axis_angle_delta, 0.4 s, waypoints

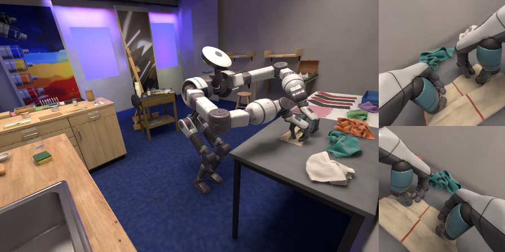R 775 81 822, -2 14 -99, 99 13 0, 14, tips 21 41 153, 30 75 155, 5 75 154. L 781 201 822, -4 -14 -99, -99 16 2, 7, tips 22 -46 151, 30 -73 153, 6 -74 154. Base. Camera 1107 -1068 1407, -72 57 -41, 65 76 -8

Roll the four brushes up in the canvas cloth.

right position: -0.6 -0.1 -0.1; rotation: 0.18 0.88 -0.45 0.1; gripper: 4.8; thumb: 0.0 -1.6 0.0; index: 0.0 1.6 0.0; middle: 0.0 2.4 0.0
left position: -0.5 0.1 -0.1; gripper: 4.7; thumb: 0.0 2.2 0.2; index: 0.0 -1.8 0.1; middle: 0.0 -1.8 0.1
base: 0.0 0.0 0.0
